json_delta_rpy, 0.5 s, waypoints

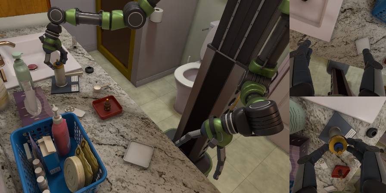R 634 -489 144, -10 -4 -99, -92 -37 11, 43, tips 0 -31 146, 12 30 147, -12 29 147. L 479 299 215, 34 0 -94, 24 -97 9, 126, tips 0 75 145, 12 -74 147, -12 -74 147. Base. Camera 885 431 776, -52 -53 -67, -78 61 13

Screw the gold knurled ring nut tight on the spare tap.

{"right": {"position": {"x": 0.0, "y": 0.0, "z": -6.0}, "rotation": {"roll": 0.1, "pitch": 0.1, "yaw": -16.8}, "grip": 0.18, "thumb": {"thumb_x": 0.0, "thumb_y": 36.6, "thumb_z": -16.0}, "index": {"index_x": 0.0, "index_y": -27.5, "index_z": -9.2}, "middle": {"middle_x": 0.0, "middle_y": -28.7, "middle_z": -9.9}}, "base": {"forward": -0.1, "left": -0.4, "turn_left": 0.0}}
